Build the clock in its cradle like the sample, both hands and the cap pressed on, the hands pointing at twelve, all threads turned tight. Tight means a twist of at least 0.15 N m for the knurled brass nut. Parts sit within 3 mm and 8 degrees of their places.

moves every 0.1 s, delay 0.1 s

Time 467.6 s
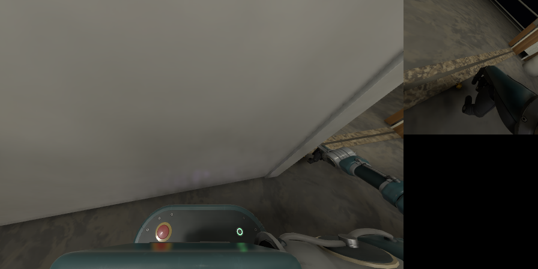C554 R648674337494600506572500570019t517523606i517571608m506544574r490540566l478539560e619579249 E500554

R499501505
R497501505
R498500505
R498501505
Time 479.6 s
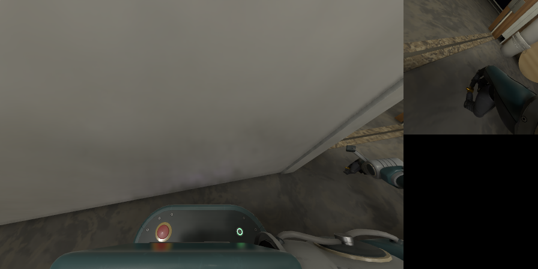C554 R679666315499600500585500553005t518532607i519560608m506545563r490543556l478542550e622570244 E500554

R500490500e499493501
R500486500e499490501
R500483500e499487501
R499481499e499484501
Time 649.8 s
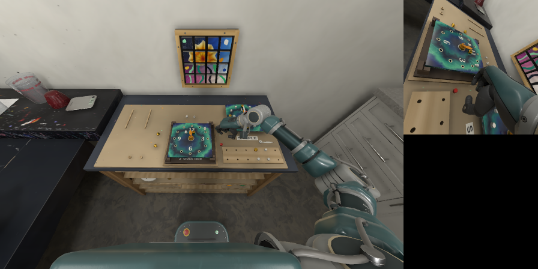C554 R525646356500600500410500543016t517524606i517568608m506544574r490540566l479539559e595600280 E500554

R466494521501475500500t500501500i500502500m500500501r500500501
R468494519501477500500r500500501l500500501
R472496516501480500500
R476498514501482500500
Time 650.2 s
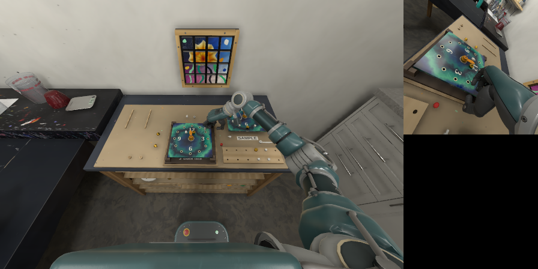C554 R510643365499600499400499504015t517526606i517568607m506544574r490540566l479539560e574598299 E500554

R481504511501486499500
R487509507500491500500
R493512503500495500500
R496511502500497500500
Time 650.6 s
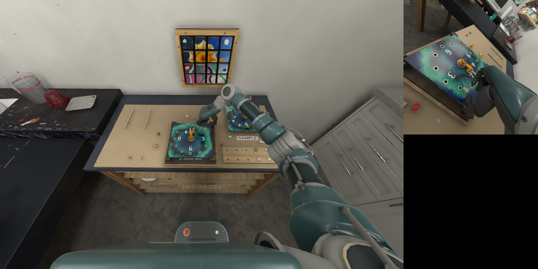C554 R503646370499600499401499486015t517526606i517568607m506544574r490540566l478539560e565597305 E500554

R497507501
R498503500
hold
hold
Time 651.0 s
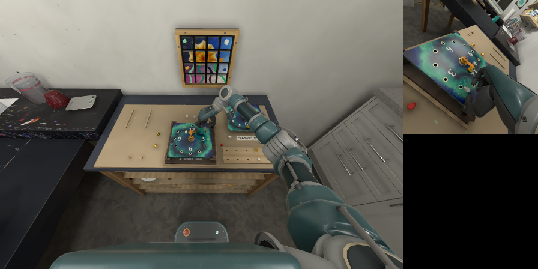C554 R502648370499600499401499484015t517526606i517568607m506544574r490540566l478539560e563597305 E500554

hold
hold
R498500498500503500500t500501500
R498500498500509500500t500504499i500497499m500500499r500500499l501500499
R498500497500515500500t500501500i500499500m499500500r500500499
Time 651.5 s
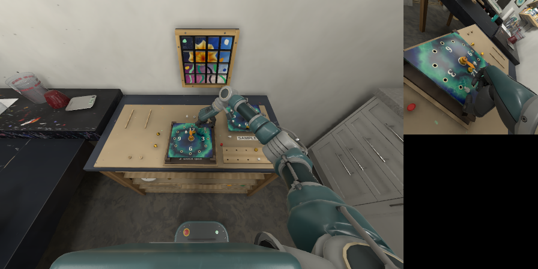C554 R502649370499600499401499487015t517526606i517568607m506544574r490540566l478539560e563597305 E500554

R498500497500517500500t500503499i500496499m500500499r500500499l500500499e515505491
R498502498501514500500t500500501i500499501m500500501r500500501l500500501
R498504498t500501500i500498500m501500500r500501500l500499500
R498505499500502500500t500499501i500501501m500500501r500500501l500500501
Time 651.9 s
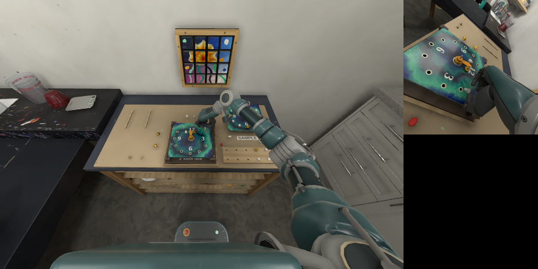C554 R501649370499600500400499508011t517529606i517565607m506543574r490540566l479539560e569600301 E500554

R499505499
R499505499
R499504499
R499503499
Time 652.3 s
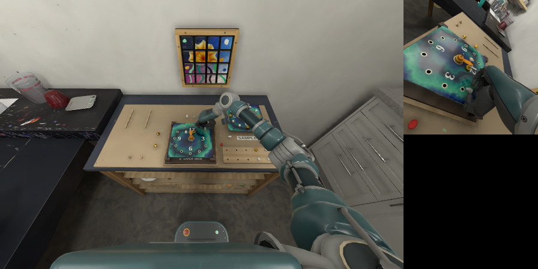C554 R501652370500600500400500508012t517528606i518566608m506543575r490540566l479539560e568600301 E500554

R499502499
R499502499
R500502499
R500502499
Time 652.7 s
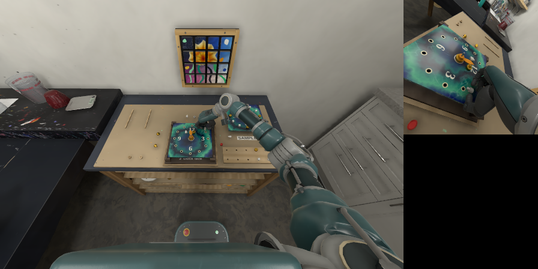C554 R501653370500600500400500508012t517528606i518566608m506543575r490540566l479539560e568601301 E500554

R499502499
hold
R499502499
R499499499
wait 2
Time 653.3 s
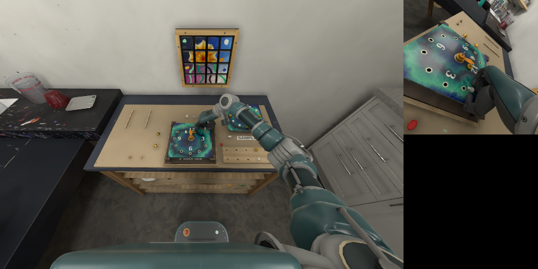C554 R501653370500600500400500508012t517528606i518566608m506543575r490540566l479539560e567601301 E500554

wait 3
R499500499
R499501499500500499500
hold
hold
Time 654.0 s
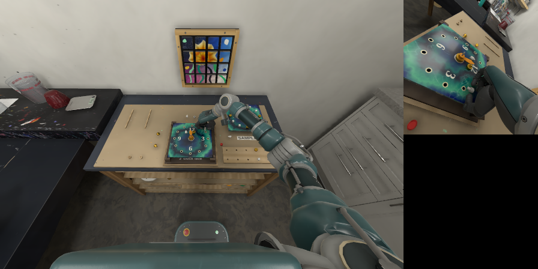C554 R501653370500600500400500508012t517528606i518566607m506543575r490540566l479539560e567601301 E500554

hold
Rt500505500i500495500
R500500499
hold
Ri500496501
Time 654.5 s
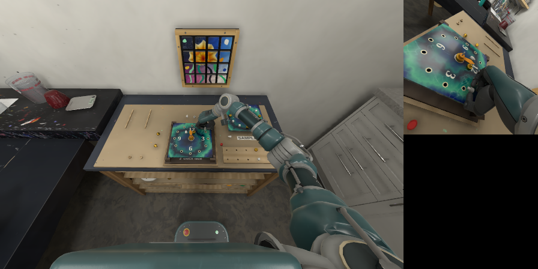C554 R502653370500600500400500508005t517532606i518562607m506543574r490540566l479539560e567601301 E500554

Rt500501500i500496501
Rt500502500i500495500
Rt500503500i500495500
Rt500501499i500498499m500500499r500500499l500500499
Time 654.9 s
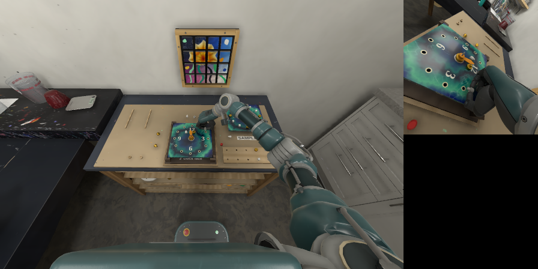C554 R502653370500600500400500508002t517533607i518558608m506543574r490540566l479539560e567601301 E500554

Rt501504497i501496497m500500497r500500497l500500497
Rt501506496i501494496l501500497
Rm500500497r500500497
Rt501507497i501493497m500500497r500500497l501501497
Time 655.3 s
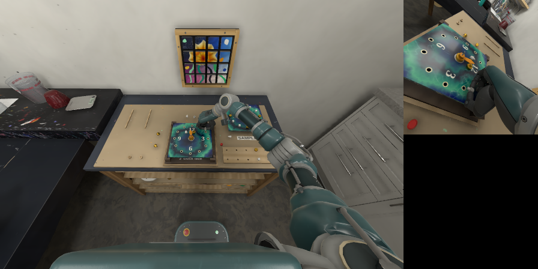C554 R502653370500600500400500508001t518534605i519557607m506544571r490540563l479539557e567601301 E500554

Rm500500497r500500497
Rm500500497r500500497l500500498
Rm500500497r500500497l500500498
hold
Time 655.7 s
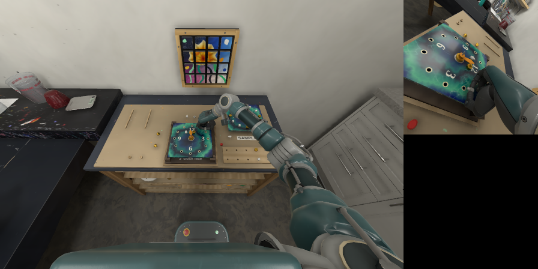C554 R502653370500600500400500508001t518534606i519557607m506544568r490540560l479540554e567601301 E500554

Rm500500497r500501498l500501498
hold
hold
Rm500501498r499501499l500501499
hold
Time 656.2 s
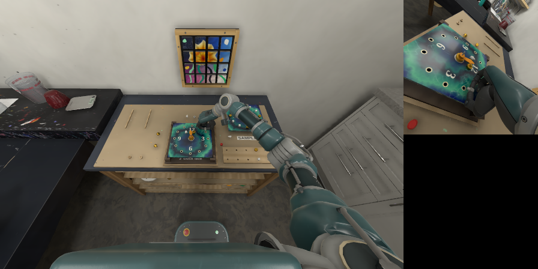C554 R502653370500600500400500508001t518534606i519557607m506544563r490541557l478541552e567601301 E500554

hold
R499498499r500501499
R499496499
R499494499
R499491499
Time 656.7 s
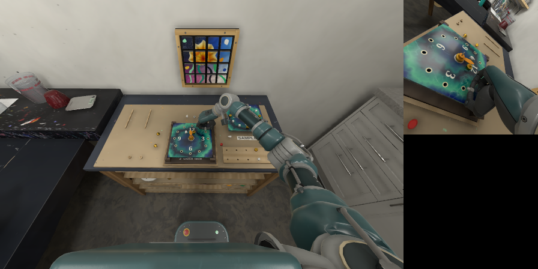C554 R502652370500600500400500508001t518534606i519557607m506545563r490542556l478542551e567601301 E500554

R499488499
R499485499
R499482498
R499479498
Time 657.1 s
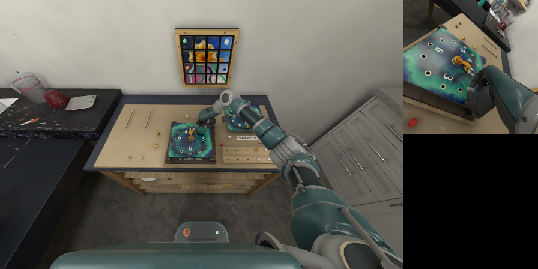C554 R502646370500600500400500508001t518534606i519557607m506545563r490542556l478542551e569599302 E500554

R499475499
R499473499
R499477499
R499484498
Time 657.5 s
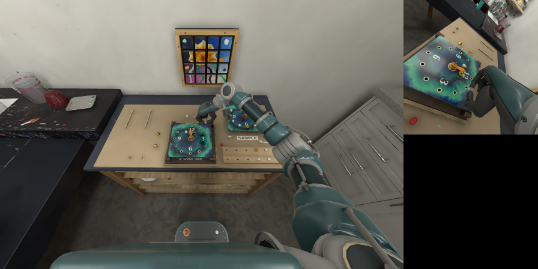C554 R502637370500600500400500508001t518534606i519557607m506545563r490542556l478542551e571595303 E500554

R499491499
hold
hold
hold
hold
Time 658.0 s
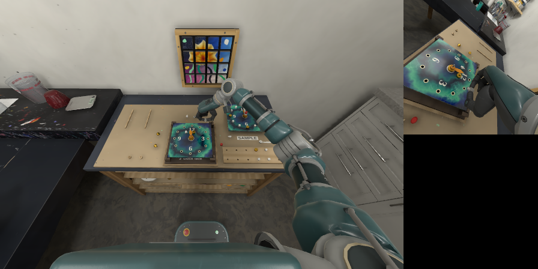C554 R502634370500600500400500508001t518534606i519557607m506545563r490542556l478542551e571595303 E500554

R505501492504503499500
R512502485508505497500
R520503479511507496500
R522504476512508496500
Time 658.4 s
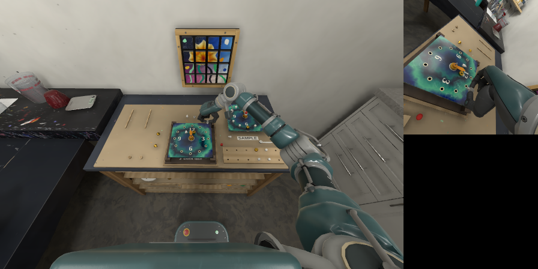C554 R506635366504600509401503514001t518534606i519557607m506545563r490542556l478542551e579597297 E500554

R524506474513510496500
R525506472514510495500
R526506471515510495500
R526506471515510495500
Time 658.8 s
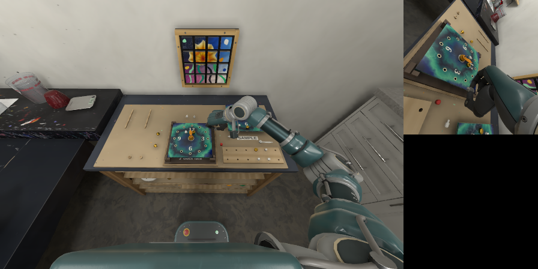C554 R517638356513595528404504529001t518534606i519557607m506545563r490542556l478542551e595598282 E500554

R526506472515511495500
R526506472515511494500
R525506472515510494500
R525506473515510494500
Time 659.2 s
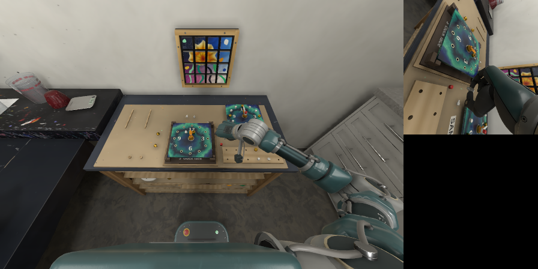C554 R529640345525586544410503544001t518534606i519557607m506545563r490542556l478542551e605598266 E500554

R522507475516509494500
R518507478516507494500
R510506483517504492500
R503505488517501490500e499509478
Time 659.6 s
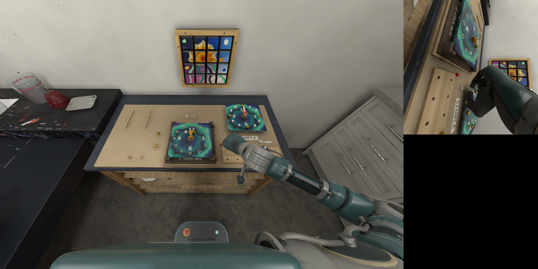C554 R537642338535574557415500553001t518534606i519557607m506545563r490542556l478542551e609599254 E500554

R498505490517499489500
R499506491517499489500
R499507491517499490500
R499506491517499490500
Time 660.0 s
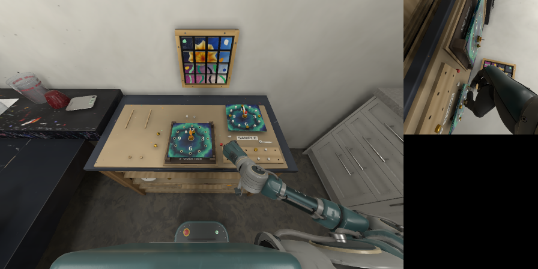C554 R538644334544550574415499552001t518534606i519557607m506545563r490542556l478542551e606606243 E500554

R498506491517498489500
R498506491517498489500
R499506491517499490500
R500506492517499490500
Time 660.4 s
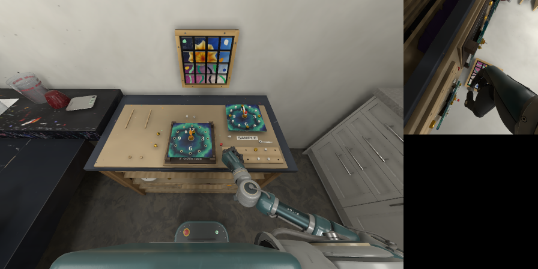C554 R538646331548525584413499550001t518534606i519557607m506545563r490542556l478542551e602611235 E500554

R499506492516499490500e494507491
R499506493514499491500e495506495
R499509495511499493500
R499512497508499495500
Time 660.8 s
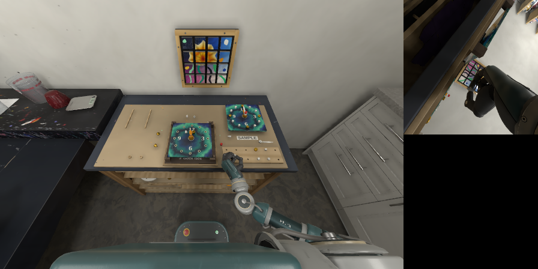C554 R538648328548502587413500548001t518534606i519557607m506545563r490542556l478542551e599614232 E500554

R499514498
R499513499502500499500
hold
R499503500
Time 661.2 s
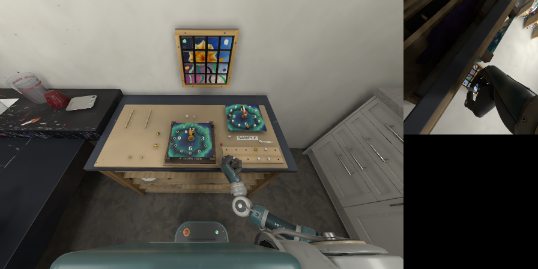C554 R537652328548497588412500548001t518534606i519557607m506545563r490542556l478542551e597616232 E500554

hold
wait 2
R499500499
R500502499
R500504499
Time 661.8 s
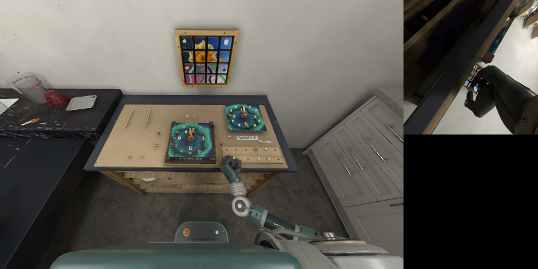C554 R537653328548497588412500548001t518534606i519557607m506545563r490542556l478542551e597616232 E500554

R499505500
R499504500
R499504500
R499503499
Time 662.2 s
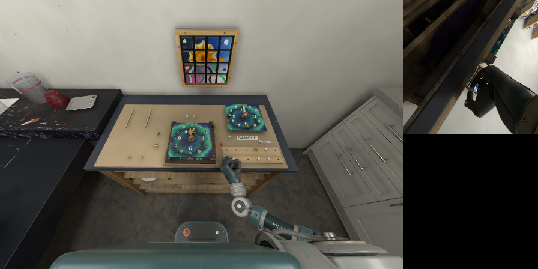C554 R537655328548497588412500548001t518534606i519557607m506545563r490542556l478542551e596617232 E500554

R499503499
R499503499
hold
R499501500
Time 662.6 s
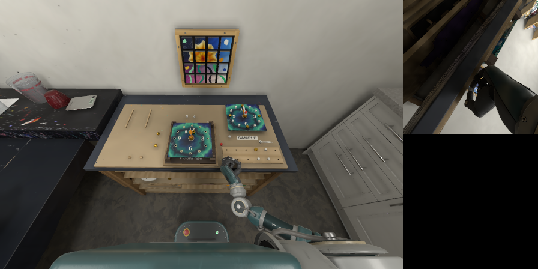C554 R537656328548497588412500548001t518534606i519557607m506545563r490542556l478542551e596617232 E500554

R499501500
R499502499
hold
R499500499
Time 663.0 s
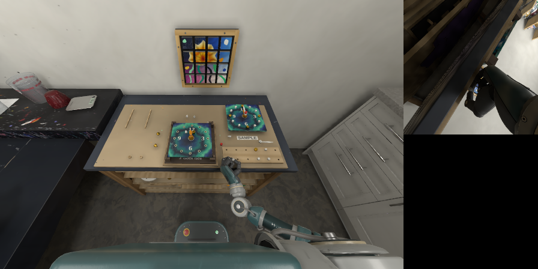C554 R537657328548497588412500548001t518534606i519557607m506545563r490542556l478542551e596618232 E500554

hold
hold
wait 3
Rt501506497i501494497r500501499
Rt500503499i500497499
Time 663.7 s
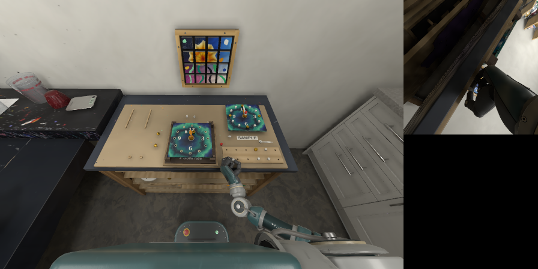C554 R537656328548497588412500548001t518534606i519557607m506545563r490542556l478542551e596617232 E500554

Rt500499500i500501500r500499500
Rr500499500
Rt500498500i500501500
Rt500497500i500502499
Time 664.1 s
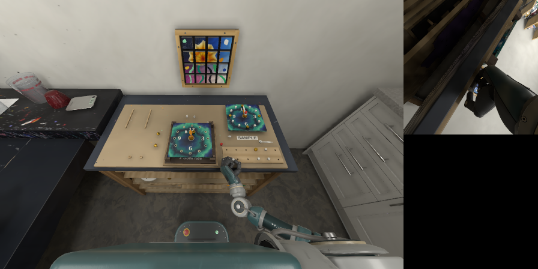C554 R537657328548497588412500548003t517533606i518559608m506545563r490542556l478542551e596617232 E500554

Rt500496500i499504500
Rt500493501i499508500m500499505r500498503l501498502
Rt500495500i499507500m500498507r500499506l501497503
Rm500499507r500499504l500498505
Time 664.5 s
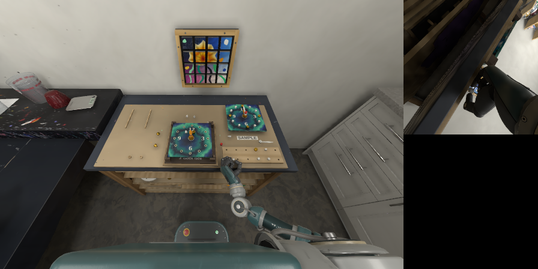C554 R537657328548497588412500548012t517527607i517565608m506544566r490540558l479540552e596617232 E500554

Rm500500506r500500502l500499504
Rr500501504
Rm500501503l501500502
hold
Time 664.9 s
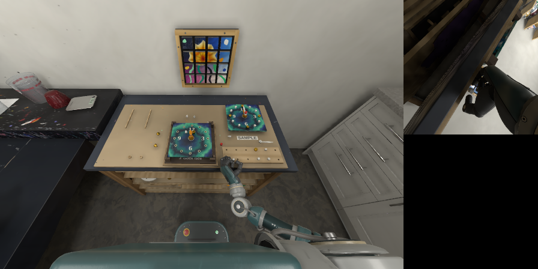C554 R537657328548497588412500548015t517525606i517568607m506543573r490540562l478539557e596618232 E500554

Rr500500502l500500502
hold
Rr500499501
R500499500
R500498500
R499495499
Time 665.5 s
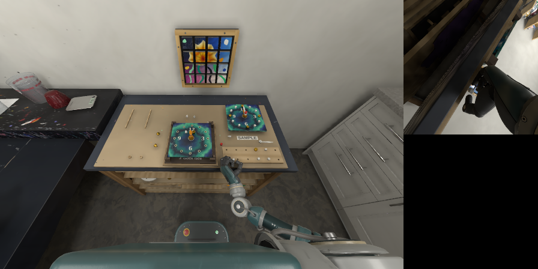C554 R538656328548497588412500548015t517525606i517568607m506544574r490540566l478539559e596617232 E500554

R499493499
R499490499
R499488499
R499486499
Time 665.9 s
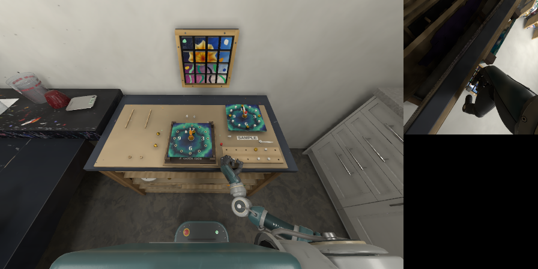C554 R537653328548497588412500548015t517525606i517568607m506544574r490540566l478539559e597616232 E500554

R499485500
R499487500
R499490500
R499494499
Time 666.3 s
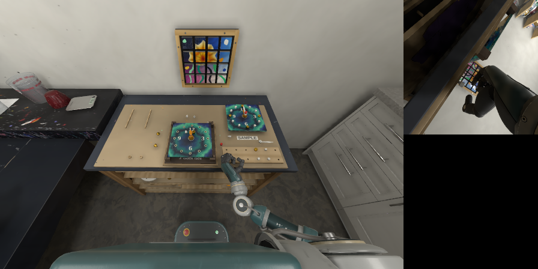C554 R537648328548497588412500548015t517525606i517568607m506544574r490540566l478539559e599615231 E500554

hold
hold
hold
R499497501497501503500
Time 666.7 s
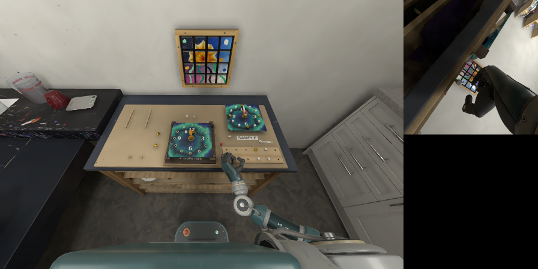C554 R537647328548497588412500548015t517525606i517568607m506544574r490540566l478539559e599614231 E500554

R498495502493503506500
R498493503490505508500
R498491504488507509500
R499490504487507510500
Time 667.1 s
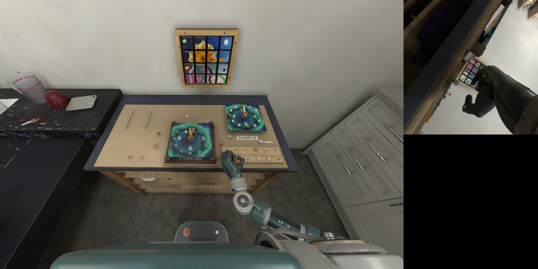C554 R537645329553514584416498554015t517525606i517568607m506544574r490540566l478539559e598615231 E500554

R499489505486507511500
R499490505486507512500
R498490505486508512500
R499490505486508511500
